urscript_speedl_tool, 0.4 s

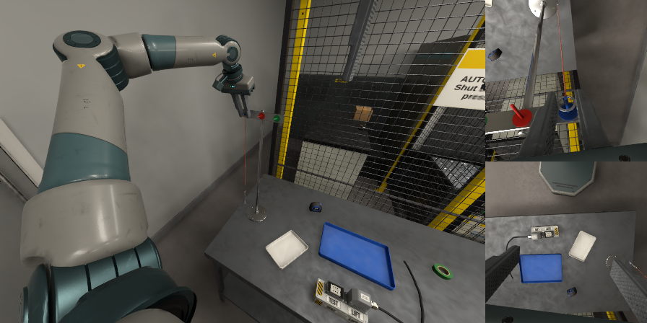R 215 18 234, 0 100 0, -76 0 65, 128. L 9 209 718, 23 88 41, -87 0 49, 25. Camera 1625, 0 54 84, 100 0 0

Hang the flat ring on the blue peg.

speedl(in_tool([0.000, 0.000, 0.000, 0.00, 0.00, 0.00]), a=5) # right
rq_move(0) # right
speedl(in_tool([-0.007, 0.000, 0.021, 0.00, 0.00, 0.00]), a=5) # left
rq_move(224) # left
